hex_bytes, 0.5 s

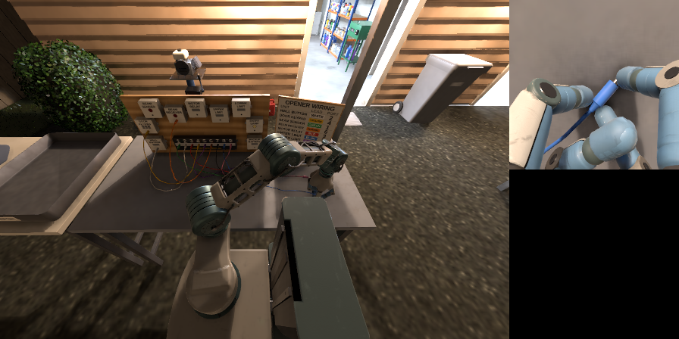R 296 707 471, -3 100 0, -26 -1 -97, 10, tips 0 -15 157, 43 0 157, 0 15 157, 24 0 99. Base. Head -90 48. Camera 727, 0 74 67, 100 0 0

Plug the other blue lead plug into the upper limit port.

800800800800800800FF18008627DC7EB8007FC8007B47D4800800800800800800800800
